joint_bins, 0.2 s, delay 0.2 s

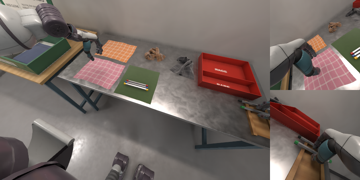R joints 30 82 -26 101 49 -19 34, 689 -580 32, 29 2 -96, 96 6 29, 22, tips 21 37 153, 30 79 155, 5 79 154. L joints 118 96 -95 127 65 -57 39, 567 467 193, -1 0 -100, -100 0 1, 50, tips 21 -23 153, 30 -93 155, 6 -93 154. Torso joints 443. Base. Head 24 57. Camera 197 29 585, 49 22 -84, 41 -91 0

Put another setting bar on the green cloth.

128 128 128 128 128 128 128 30 128 125 128 128 125 128 128 125 128 128 128 128 128 128 128 128 107 128 128 128 128 128 128 128 128 128 128 128 128 128 128 128
